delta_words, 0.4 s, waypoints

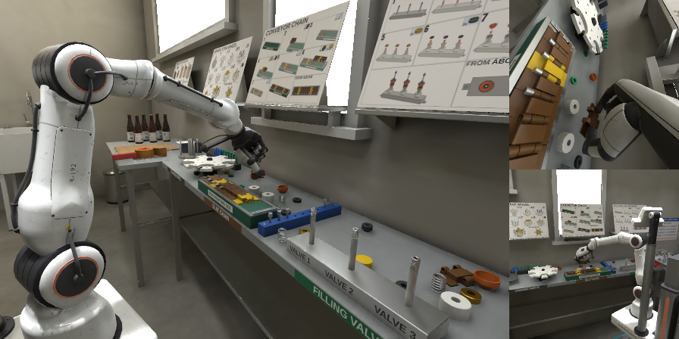R 24 273 989, 57 82 3, -6 1 100, 20, tips 24 38 154, 24 96 156, 9 64 89, -14 61 80, -31 59 73. Base. Camera 364, 0 25 97, 100 -1 0

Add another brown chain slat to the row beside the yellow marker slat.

R left 6 up 14 near 100 tipnear 1 cw 29 tipleft 2 close 15t501508497i501491497m500500500r500500500l501500500 B500500500
